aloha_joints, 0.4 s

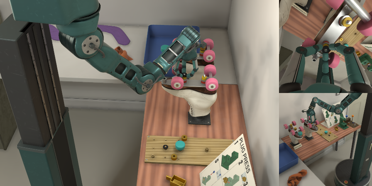R joints -51 33 84 30 -90 136, 358 429 276, -1 0 -100, 21 -98 0, 21, tips 0 -18 152, 17 10 153, -16 9 153. Torso joints 830. Base. Camera 466 -884 1261, -18 75 -64, 98 22 -2
[-0.886, 0.580, 1.467, 0.528, -1.569, 2.381, 0.14, 0.000, -0.018, 0.152, 0.017, 0.010, 0.153, -0.016, 0.009, 0.153, 0.830, 0.000, 0.000, 0.000]

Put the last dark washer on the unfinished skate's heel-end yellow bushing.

[-0.832, 0.625, 1.518, 0.540, -1.660, 2.416, 0.18, 0.000, -0.021, 0.152, 0.018, 0.010, 0.153, -0.019, 0.010, 0.153, 0.830, 0.000, 0.000, 0.000]
